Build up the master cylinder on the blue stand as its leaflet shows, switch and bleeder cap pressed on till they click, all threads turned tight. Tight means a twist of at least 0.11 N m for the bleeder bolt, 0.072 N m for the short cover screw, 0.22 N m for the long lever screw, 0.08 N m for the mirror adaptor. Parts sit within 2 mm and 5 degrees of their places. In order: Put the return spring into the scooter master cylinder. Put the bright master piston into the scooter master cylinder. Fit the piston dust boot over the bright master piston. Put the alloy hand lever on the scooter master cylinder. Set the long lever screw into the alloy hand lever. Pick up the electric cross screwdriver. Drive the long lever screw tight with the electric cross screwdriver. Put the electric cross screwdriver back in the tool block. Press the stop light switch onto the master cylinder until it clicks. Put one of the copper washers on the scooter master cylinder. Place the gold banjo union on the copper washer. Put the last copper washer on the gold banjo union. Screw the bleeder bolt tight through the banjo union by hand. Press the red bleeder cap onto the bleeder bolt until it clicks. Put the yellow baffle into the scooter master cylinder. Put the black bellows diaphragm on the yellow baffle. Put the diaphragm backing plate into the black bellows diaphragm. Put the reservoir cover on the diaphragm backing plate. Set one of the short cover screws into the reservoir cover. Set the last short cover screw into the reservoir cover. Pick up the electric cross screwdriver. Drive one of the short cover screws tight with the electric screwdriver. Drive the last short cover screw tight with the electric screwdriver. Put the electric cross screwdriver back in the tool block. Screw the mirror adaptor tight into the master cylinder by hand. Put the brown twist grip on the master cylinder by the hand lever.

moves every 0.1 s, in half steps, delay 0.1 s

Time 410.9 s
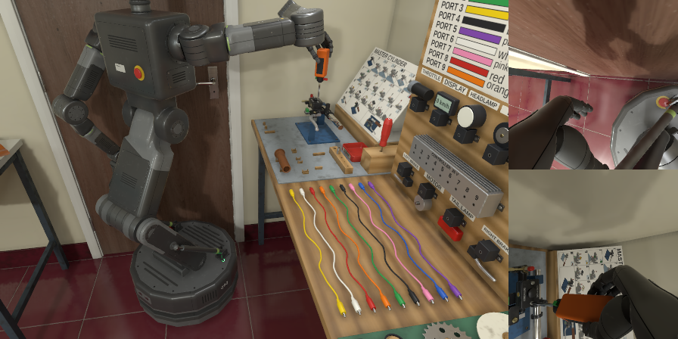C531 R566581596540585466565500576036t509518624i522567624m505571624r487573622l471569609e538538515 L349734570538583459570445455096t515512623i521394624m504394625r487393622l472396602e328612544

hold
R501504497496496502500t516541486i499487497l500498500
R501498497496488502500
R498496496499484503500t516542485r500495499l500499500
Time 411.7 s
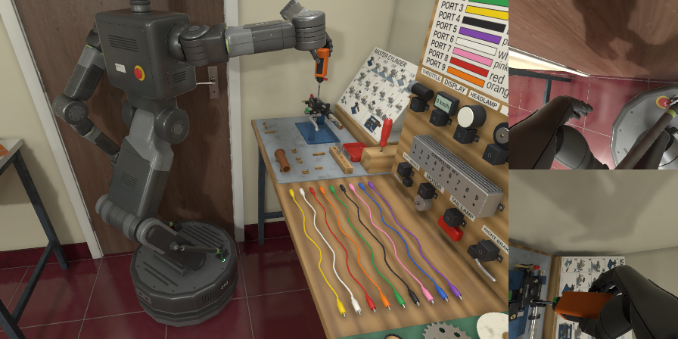C531 R566580595545585473549502587036t517521625i521572625m505572625r487572621l471568609e538539508 L349734570538583459570445454096t515512623i521394624m504394625r487393622l472396602e328612544

hold
Rt506537486i499479494l501499500
hold
hold
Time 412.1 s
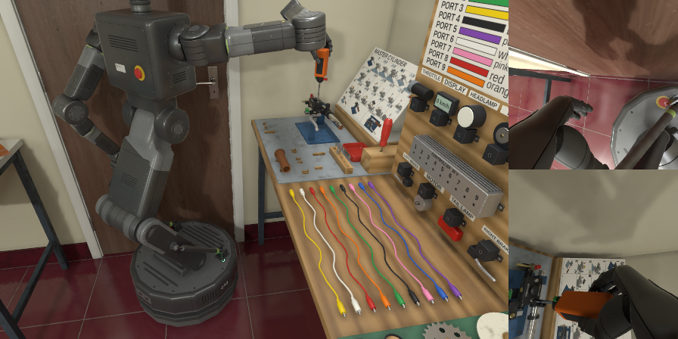C531 R566580595545585474548502588036t518521624i521572625m505572625r487572621l472568609e538539508 L349734570538583459570445455096t515512623i521394624m504394625r487393622l472396602e328612544

R499494503502492499500e498496487
R498494501502482499500e496496475
R498494501502484499500
Rt503536486l501500500
hold
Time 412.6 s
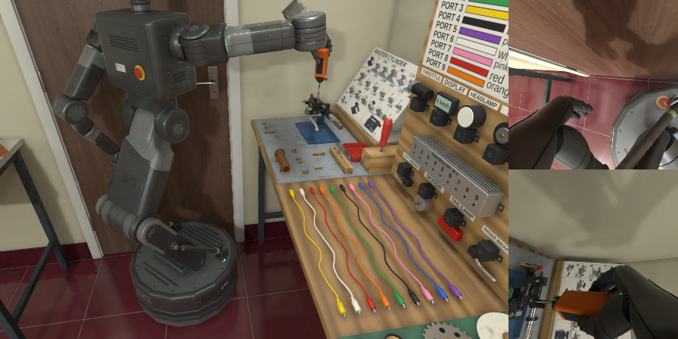C531 R566580594547585478540502592036t520522624i521572626m505572625r487571621l472567609e537539505 L349734570538583459570446454096t515512623i521394624m504394625r487393622l472396602e328612544

hold
Rt501536487r500496499
R499490503
R499482503
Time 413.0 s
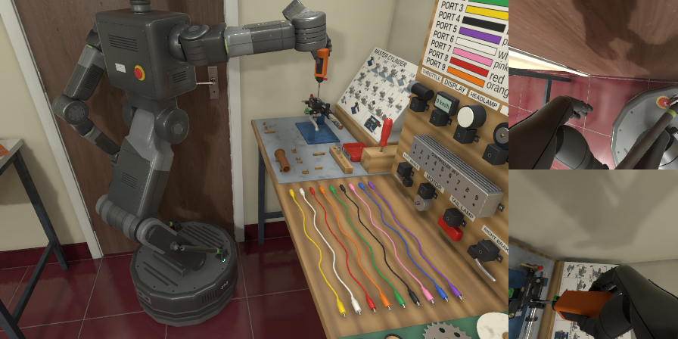C531 R566580595547585478540502592036t520522624i521572626m504572625r487571621l472567609e537539505 L349734570538583459570445455096t515512623i521394624m504394625r487393622l472396602e328612544

R500472504t500536487l500499500
R497468504
R497476504
Rt498535487r501497500l500501500
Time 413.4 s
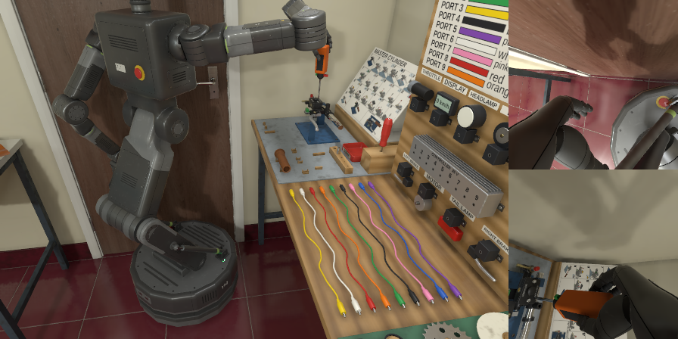C531 R566575595548585479540501592036t520522624i521573626m504572625r487570621l472567609e537538505 L349734570538583459570445455096t515512623i521394624m504394625r487393622l472396602e328612544

R499494503
hold
Rt498535487r501495499l500499500
R499498507498502501500
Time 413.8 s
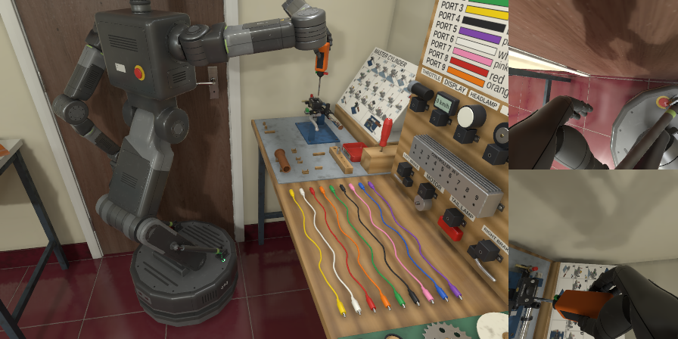C531 R566574595548585479540501592036t519522624i521573626m504572625r487571622l472568609e537537505 L349734570538583459570445454096t515512623i521394624m504394625r487393622l472396602e328612544

R499500525498516501500
R497502548497530504500t497536487l501500500
R496504560496536502500
R496502555496534502500
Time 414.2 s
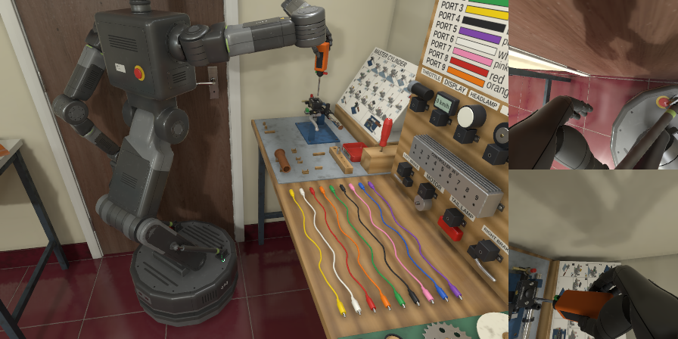C531 R565575599543586472551503586036t518522624i521573626m504572625r488571622l472567610e538535517 L349734570538583459570445455096t515512623i521394624m504394625r487393622l472396602e328612544

R496502542497528499500
R497498530499520498500
R497498517499510498500t497536487l500499499
hold
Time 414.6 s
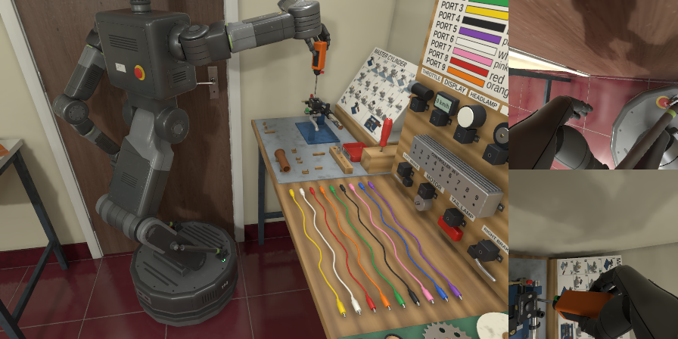C531 R565576607537585464565504576036t517521624i521572626m504572625r488571622l473568610e536534528 L349734571538583459570445455096t515512623i521394624m504394625r487393622l472396602e328612544

hold
hold
hold
R499506503502500499500
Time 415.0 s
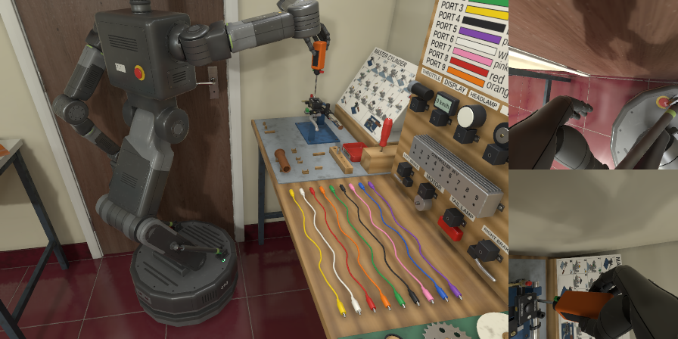C531 R565576607537585463566504575036t517521624i521572626m504572625r488571622l472568609e536534528 L349734570538583459570445455096t515512623i521394624m504394625r487393622l472396602e328612544

R497512504t497536487l501498500
R497514504502500499500
R499510503
R499508503
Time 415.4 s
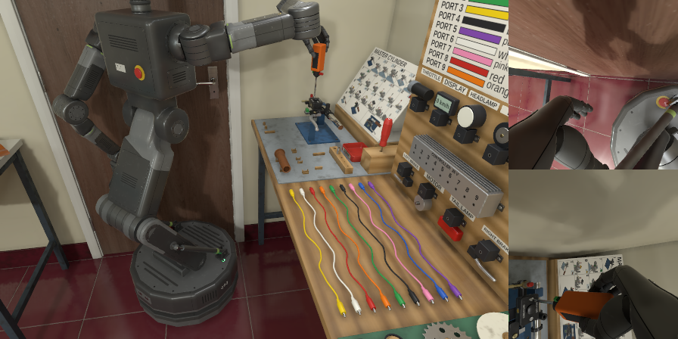C531 R564578607537586464566503575036t516521624i521572626m504572625r488571622l472568609e537535527 L349734570538583459570445455096t515512623i521394624m504394625r487393622l472396602e328612544

R499508503
R499506503
R499508503
R501512502
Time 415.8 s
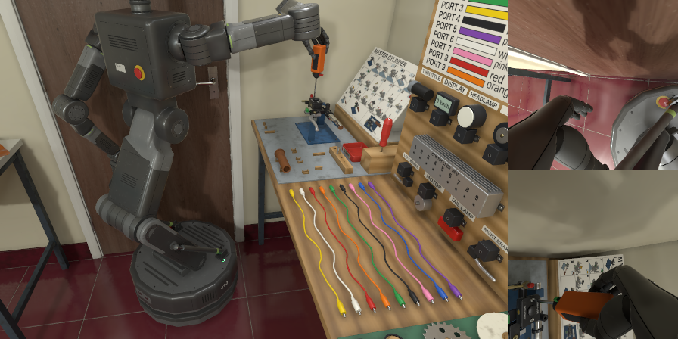C531 R564579607538586465566502575036t515521624i521572625m504572625r488571622l472568609e537536527 L349734570538583459570445455096t515512623i521394624m504394625r487393622l472396602e328612544

R501514502e500500500
Re500500500
hold
R502514499i500481495m501489497r501495499
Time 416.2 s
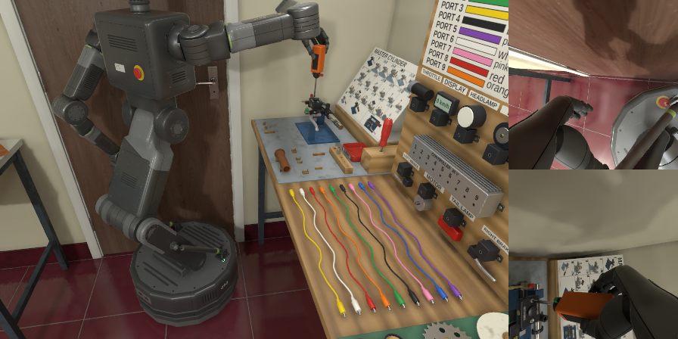C531 R564580607538585465566501575036t514520624i520571625m504571625r487571622l472568609e537536528 L348734570538583459570445455096t515512623i521394624m504394625r487393622l472396602e328612544

R502514499
hold
hold
hold
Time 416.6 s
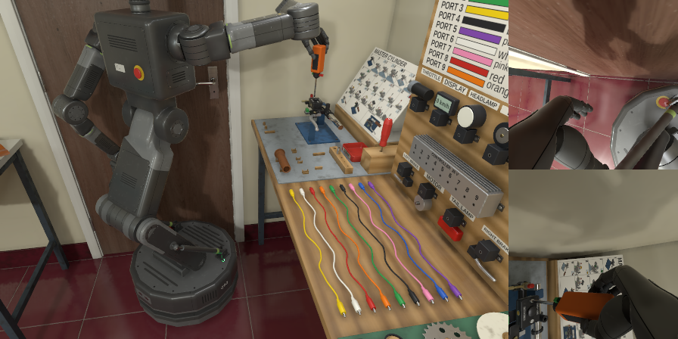C531 R564580607539585465566501575036t514520624i521571625m505571625r488572622l472568609e537536528 L349734570538583459570445455096t515512623i521394624m504394625r487393622l472396602e328612544

hold
hold
R502514499
hold
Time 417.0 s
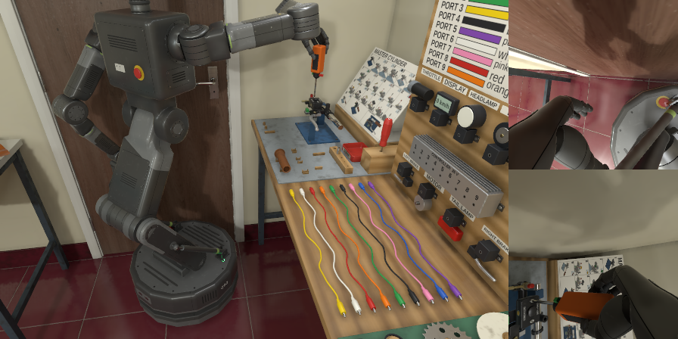C531 R564580607539585465566501575036t514520624i521571625m505571625r488572622l472568609e537536528 L349734570538583459570445455096t515512623i521394624m504394625r487393622l472396602e328612544

hold
Rt501537487
hold
hold
